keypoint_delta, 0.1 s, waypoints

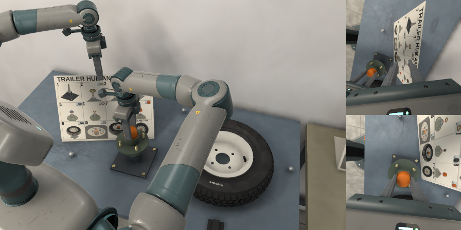R -159 902 776, 0 100 0, 25 0 97, 45. L -289 765 966, 0 100 -1, -24 1 97, 37. Base. Camera 1086, 0 72 69, 100 -1 0

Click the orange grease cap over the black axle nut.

R500500501497500482505500517 L500500499501499501500499500 B500500500
